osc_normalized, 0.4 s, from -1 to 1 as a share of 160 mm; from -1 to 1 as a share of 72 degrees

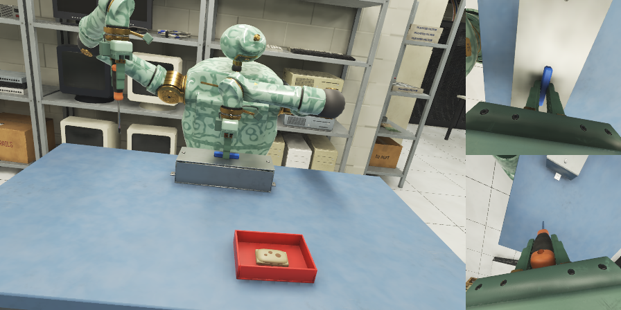R 430 -343 275, 1 0 -100, 80 60 1, 31. L 421 -7 90, 1 0 -100, 100 0 1, 14. Base. Camera 1376 -26 463, -93 4 -36, 0 99 12

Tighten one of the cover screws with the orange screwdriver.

[0.000, 0.000, 0.000, 0.000, 0.000, 0.000, 1.00, 0.004, -0.001, -0.018, -0.003, 0.010, 0.006, 1.00, 0.000, 0.000, 0.000]
